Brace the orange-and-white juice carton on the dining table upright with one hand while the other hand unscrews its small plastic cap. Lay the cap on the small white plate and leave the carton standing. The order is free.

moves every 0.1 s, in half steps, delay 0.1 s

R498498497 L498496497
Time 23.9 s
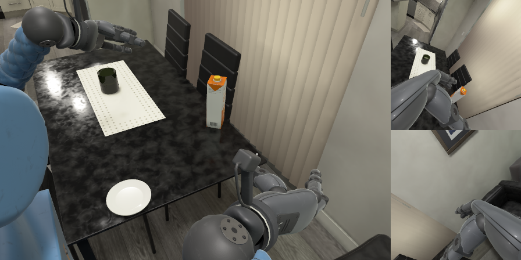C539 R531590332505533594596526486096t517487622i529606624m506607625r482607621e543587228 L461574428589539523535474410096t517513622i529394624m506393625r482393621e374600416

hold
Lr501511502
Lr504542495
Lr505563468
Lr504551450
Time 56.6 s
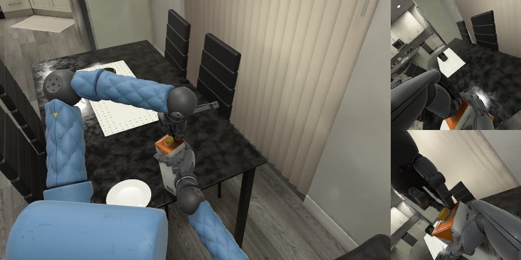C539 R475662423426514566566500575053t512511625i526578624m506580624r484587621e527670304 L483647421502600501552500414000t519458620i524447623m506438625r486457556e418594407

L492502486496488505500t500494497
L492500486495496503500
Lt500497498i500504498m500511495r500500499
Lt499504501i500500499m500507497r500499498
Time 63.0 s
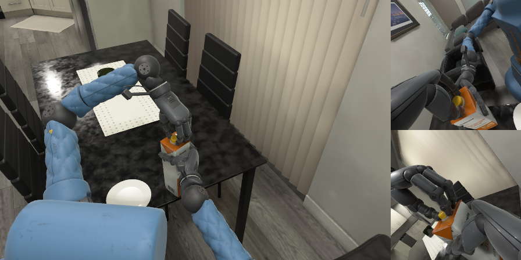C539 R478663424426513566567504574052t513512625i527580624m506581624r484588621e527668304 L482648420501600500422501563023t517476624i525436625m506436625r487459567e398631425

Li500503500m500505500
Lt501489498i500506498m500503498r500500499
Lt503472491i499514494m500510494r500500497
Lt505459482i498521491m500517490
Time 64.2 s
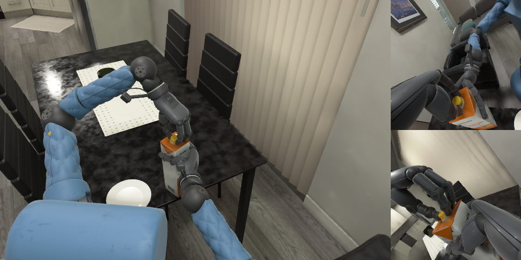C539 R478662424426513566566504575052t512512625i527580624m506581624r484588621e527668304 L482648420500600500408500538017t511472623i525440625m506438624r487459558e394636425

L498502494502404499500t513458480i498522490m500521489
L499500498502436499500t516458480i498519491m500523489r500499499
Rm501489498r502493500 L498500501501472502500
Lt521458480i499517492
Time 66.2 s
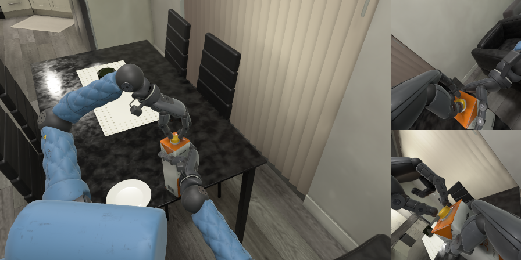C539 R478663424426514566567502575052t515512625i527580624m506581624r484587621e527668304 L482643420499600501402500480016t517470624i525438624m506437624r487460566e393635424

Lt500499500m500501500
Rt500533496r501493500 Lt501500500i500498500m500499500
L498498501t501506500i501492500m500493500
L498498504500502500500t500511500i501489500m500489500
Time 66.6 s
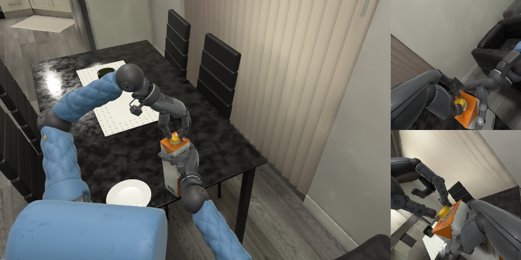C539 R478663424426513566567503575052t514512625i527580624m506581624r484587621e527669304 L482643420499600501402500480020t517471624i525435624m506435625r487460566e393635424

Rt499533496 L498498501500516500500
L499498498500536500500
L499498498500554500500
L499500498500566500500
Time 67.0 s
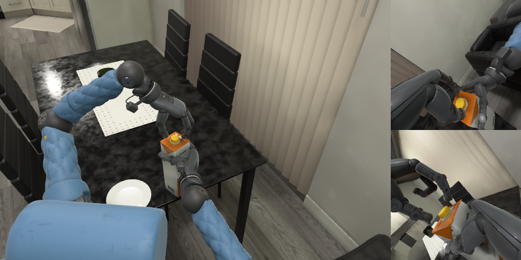C539 R478663424426513566567503575052t514512625i527580624m506581624r484587621e527668304 L482643420499600501400499504038t516480624i526426624m506426625r487460566e394636424

Rt498533496 L500500497500572500500
L500498497500572500500
L499498498500562497500
L499498498500548497500
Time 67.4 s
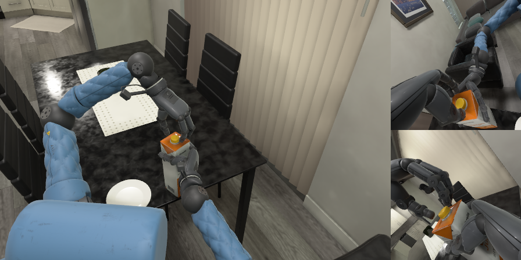C539 R478663424426513566567503574052t513512625i527580624m506581624r484587621e527668304 L482644420500600500415500553038t516480624i526426624m506426625r487460566e397631424

L499498498500528500500
hold
Rt498533495r501493500
hold
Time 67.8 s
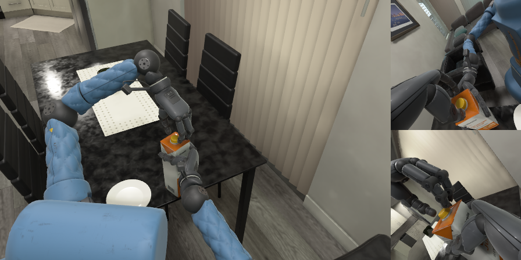C539 R478663424426513566567503574052t513512625i527580624m506581624r484588621e527668304 L482644420500600500422500563038t516480624i526426624m506426625r487460566e399629424

L499498498
L497506500
L498516501
Rt497532496r501493500 L498518501
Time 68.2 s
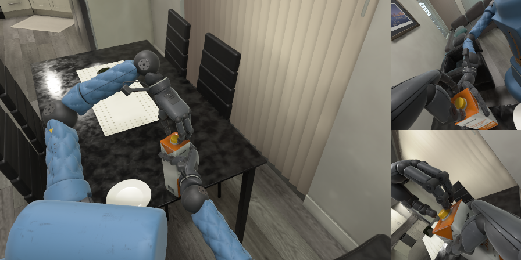C539 R478663424426513566567503574052t513513625i527580624m506581624r484588621e527668304 L482646421500600500422500563038t516480624i526426624m506426625r487460566e398630425

L499514498
hold
hold
L499498498
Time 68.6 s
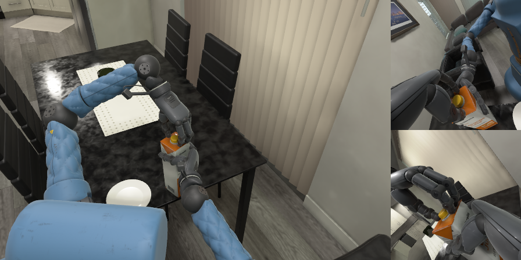C539 R478663424426513566567504574052t512512625i527580624m506581624r484588621e527668304 L482648421500600500422500563038t516480624i526426624m506426625r487460566e398632425

hold
Lt500496500i500502500m500502500
Rt496533495i499478496r501493500 Lt500493500i500504500m500505500
Li500504500
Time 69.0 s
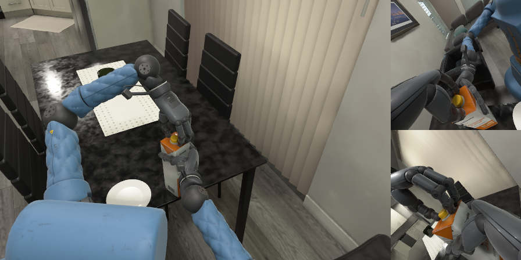C539 R478663424426513566567504574052t512512625i527580624m506581624r484588621e527668304 L482648421500600500422500563033t516477624i526428624m506428625r487460566e398632425

Lt500495500i500504500m500505500
Lt500495500i500504500m500505500
Li500504500m500505500
Lt500495500i500504500m500505500
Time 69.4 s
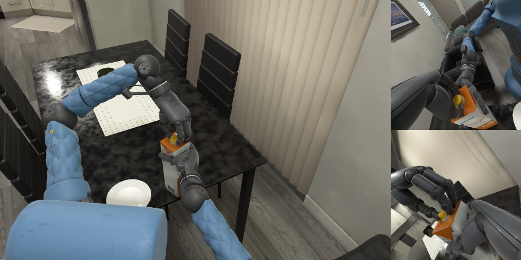C539 R478663424426513566567504574052t512512625i527580624m506581624r484588621e527668304 L482648421500600500422500563023t516473624i525433625m506434625r487460566e398632425

Lt500499500i500499500m500505500
Lt501498499i500501500m500501500
Lt502483495i499508498m500506497r500500499
Lt504467487i499516495m500514493r500500497
Lt505461483i498519494m500517492
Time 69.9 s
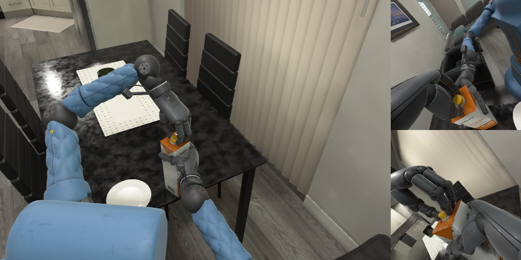C539 R478663424426513566567504574052t512512625i527580624m506581624r484588621e527668304 L482648421500600500422500563018t516470623i525434624m506437624r487460565e398632425

Lt506460480i498521492m500518491r500500497
Lt506459479i498522492m500518491r500500497
Lr500500497
Lr500500497
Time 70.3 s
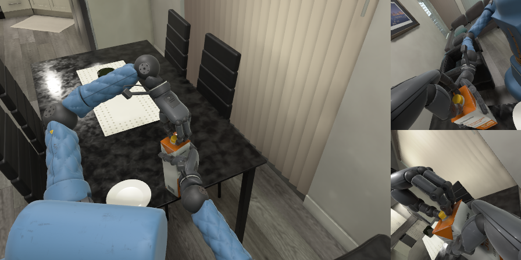C539 R478662424426513566567504574052t512512625i527580624m506581624r484588621e527668304 L482648421500600500422500563017t515469623i525434625m506437624r487460561e398632425

hold
Lt508460479i498522491r500499497
hold
hold
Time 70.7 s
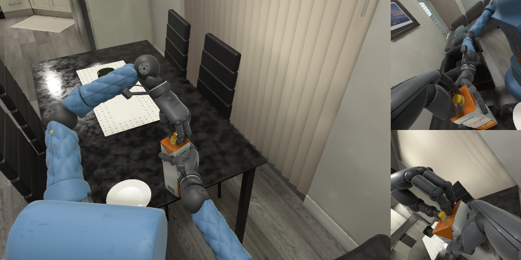C539 R478662424426513566567504574052t512512625i527580624m506581624r484588621e527668304 L482648421500600500422500563017t515469623i525434624m506437624r487459558e398632425

Lr500499499
hold
hold
Lr500499499
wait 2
L498500494501466502500
L496500491501430502500
L495500489502414499500
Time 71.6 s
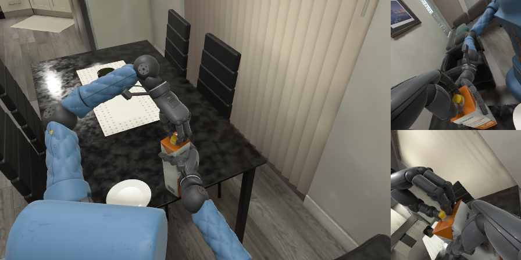C539 R478662424426513566567504574052t511512625i527580624m506581624r484588621e527668304 L482648420500600500413500549017t513469623i525435624m506437624r486457556e395636425

L499500488500410500500
L502500489500412500500t516459479i498519493m500520491
L503500491500420500500t521459479
L503498493500450500500
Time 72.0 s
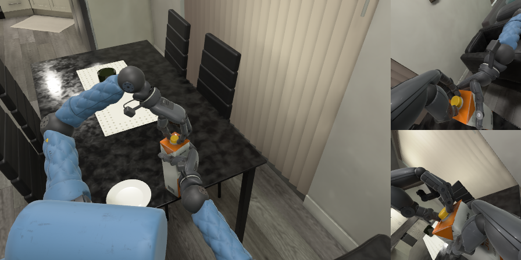C539 R478662423425513565566504575052t511512625i527580624m506581624r484588621e528668304 L482648419500600501401500488015t504468622i525440623m506435624r486457556e393640425

Lt525458478i499514494m500522490
hold
Lt527458478
L499498496500490503500
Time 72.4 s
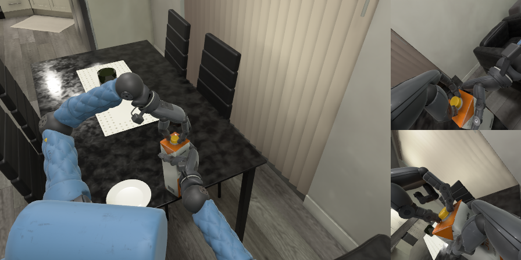C539 R478662423425513565566504575052t511512625i527580624m506581624r484588621e528667304 L482648419501600501403501475014t503468621i525441623m506435623r486457556e393639425

L502498496500470503500t528457477
L502498496500452500500e508466494
L502498496500462500500
hold
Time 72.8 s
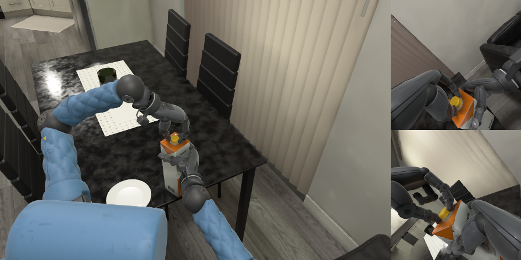C539 R478662423425513564565504576052t511512625i527579624m506581624r484588621e528667304 L483648419500600501410501456014t504469622i525440623m506435624r486457556e393635424

hold
Rt507533497r500494499 Lt513458477i498523491m500519491
L501500492498498501500t504470486i498519493m500512494
L499498498498492501500t497490497i499507498m500502499
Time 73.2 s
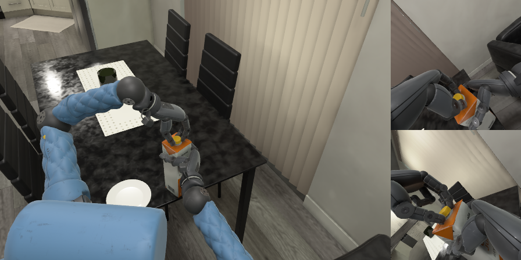C539 R479662423426512566567503574052t512512625i527579624m506581624r484587621e528669303 L482647420500600501412501452013t531466622i525433624m506441622r486457556e393634424

L496496505498486501500t495503501i500501500m500497501
L498496504500482500500t495503500i500499500m500496500
L499498498500480500500t496502500i500499500m500496500
Rr501493500 L500498497500480500500t498501499i500498500m500496500
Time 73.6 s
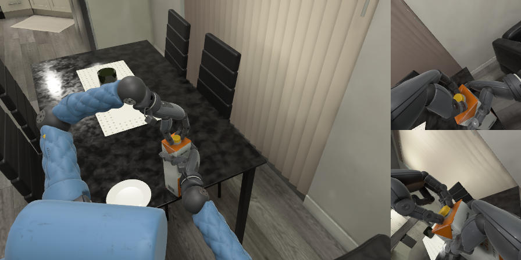C539 R479663424426513566567502574052t514512625i527580624m506581624r484587621e527669304 L482647421500600500418500443020t526471623i526431624m506438623r486457556e393632423

L500496497500486500500t498505500i500495500m500493501r500501502
L499496498500512500500t495510500i501493500m500489501r500501505
L499498498500540500500t493509500i500496500m500493501r500502507
L499498498500566500500t494504500i500499500r500502506
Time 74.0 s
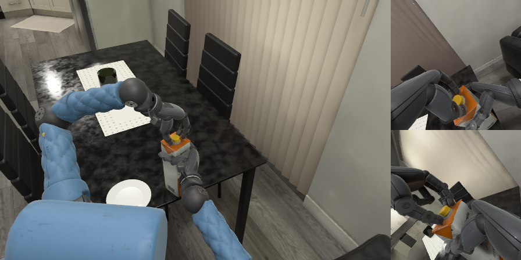C539 R478663424426514566567502575052t514512625i527580624m506581624r484587621e527668304 L482647421499600500417500444035t522478623i526425625m506428624r487459560e393634424

L500496497500582500500t497500500i500502500r500501505
L499496498500586500500
L499498498502586499500r500500502
L499498498502588499500
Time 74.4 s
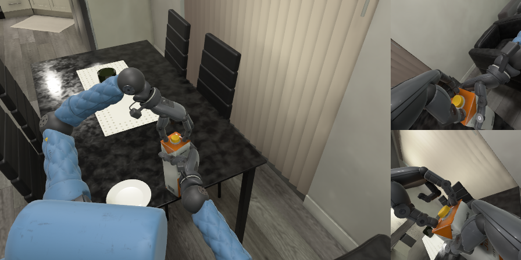C539 R478663424426514566567502575052t514512625i527580624m506581624r484587621e527668304 L482647421499600500400499500037t517480623i526427624m506427624r487460566e393639425

L499498498500586500500
Rt502533496 L499498498500574500500
L500498497502556499500
L499496496502532499500
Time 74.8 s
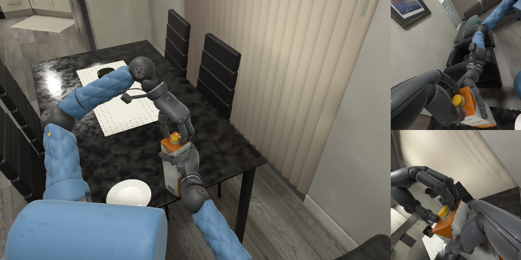C539 R478663424426514566567502575052t514512625i527580624m506581624r484587621e527668304 L482647421500600500417500556037t517480623i526427624m506427624r487460566e397631425

L498496497
hold
L499498498
Lt499498500i500502500m500502500
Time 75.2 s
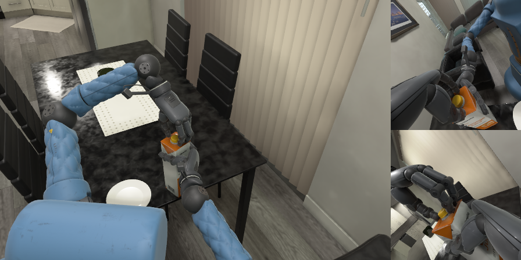C539 R478663424426514566567502575052t514512625i527580624m506581624r484587621e527668304 L482647421500600501423500563037t517480623i526427624m506427624r487460566e398630425

L499498496t499496500i500504500m500504500
L500498493t500496500i500504500m500504500
Lt500496500i500504500m500504500
Lt500496500i500504500m500504500
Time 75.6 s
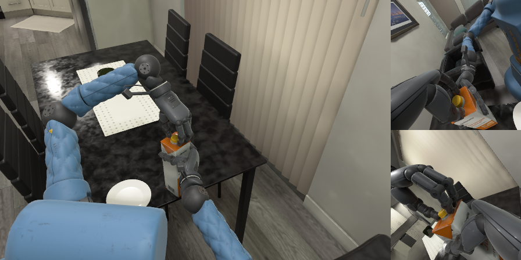C539 R478663424426514566567502575052t514512625i527580624m506581624r484587621e527668304 L482647420500600501422500563029t517476623i526431624m506431624r487460566e398630425

Li500504500m500504500
Rt501533496 Lt500496500i500504500m500504500
Lt500501500i500504500m500504500
L500496497500496500500i500505500m500504500
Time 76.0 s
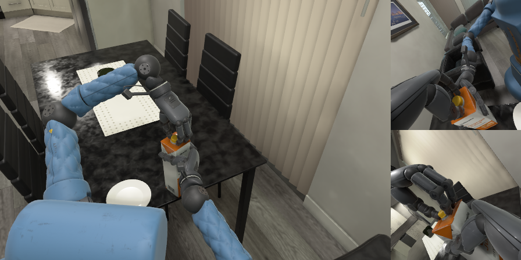C539 R478663424426514566567502575052t514512625i527580624m506581624r484587621e527668304 L482647420500600501422500563022t517474624i525435625m506435624r487460566e398630425

L500496497500478500500t501495499i500501499m500501499e495518503
L498498497500454500500t501486497i500504498m500503498r500499498
L499498498500432500500t502478494i499507498m500507497r500500497
L500496497500418500500t502479494i499509498m500509497r500500497
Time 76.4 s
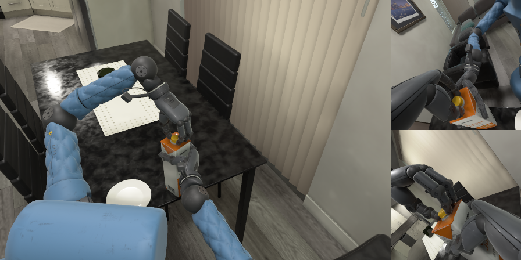C539 R478663424426514566567502575052t514512625i527580624m506581624r484587621e527668304 L482647420500600501410500543020t516472623i525436624m506436624r487460565e395636425

L500496497500412500500t503480494i499510497r500500497
L500496497500410500500m500510496r500500497
L499496496500410500500r500500497
L498496497500410500500r500500497
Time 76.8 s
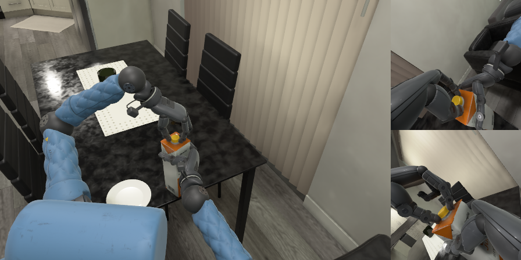C539 R478663424426514566567502575052t514512625i527580624m506581624r484587621e527668304 L482647420499600501402500478019t516472623i525437624m506436624r487460561e393637424

L499496498500410500500
L499496498500408500500r500499498e515416480
L498498497500408500500
L499498496500412500500
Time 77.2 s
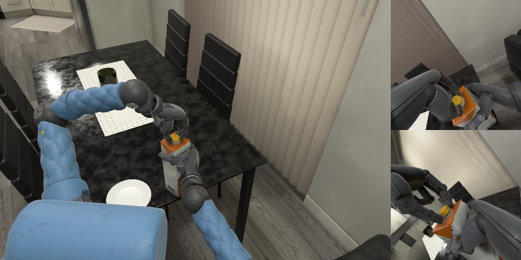C539 R478663424426514566567502575052t514512625i527580624m506581624r484587621e527668304 L482647420499600500438500421019t516471623i525437624m506436624r487459558e396620420

L499496496500426500500r500499499
L499496498500442500500
L499498498499466498500
hold
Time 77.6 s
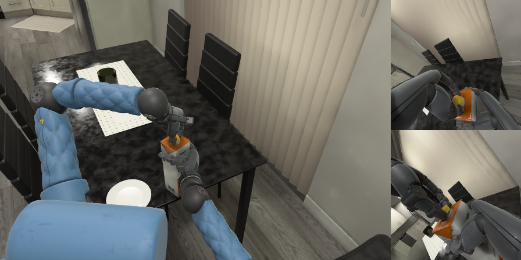C539 R478663424426514566567502575052t513512625i527580624m506581624r484587621e527668304 L483647420499600501484501401019t517471623i525436624m506436624r487458557e402606414

L498498497498500501500
hold
hold
L499494496t502485496i499508498m500507497r500499499
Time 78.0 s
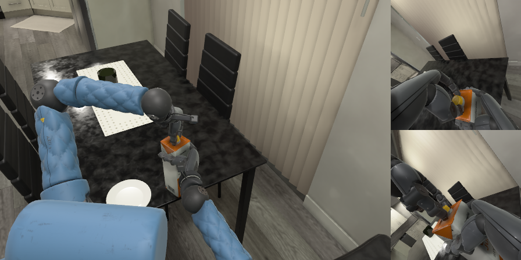C539 R478663424426514566567502575052t513512625i527580624m506581624r484587621e527668304 L483647420499600500486500401019t517471623i525436624m506436624r487458557e402606414

L499492496t501495499i500503499m500503499r500499500
L500492497t500501500i500499500m500499500r500501500
Lt500501500i500499500m500499500r500501501
Lt500502500i500499500m500499500
